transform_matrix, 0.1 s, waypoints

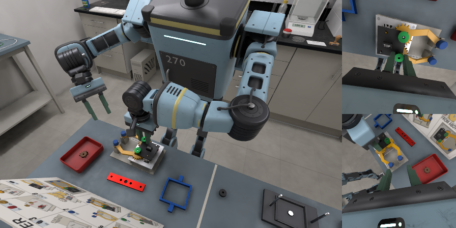R 458 -176 157, 21 57 -79, 94 -34 0, 42. L 429 -13 77, 0 0 -100, 5 -100 0, 22. Base. Camera 750 276 618, -63 -34 -70, -48 88 1
right matrix: 0.271 0.939 0.211 0.458 0.745 -0.343 0.571 -0.176 0.609 0.002 -0.793 0.157; gripper: 0.042
left matrix: 0.998 0.055 0.005 0.429 0.055 -0.998 -0.003 -0.013 0.004 0.003 -1.000 0.077; gripper: 0.022
base: 0.000 0.000 0.000

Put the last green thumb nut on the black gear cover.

right matrix: 0.271 0.939 0.211 0.459 0.745 -0.343 0.571 -0.176 0.609 0.002 -0.793 0.157
left matrix: 0.944 -0.331 0.004 0.429 -0.331 -0.944 -0.003 -0.013 0.005 0.002 -1.000 0.074; gripper: 0.000
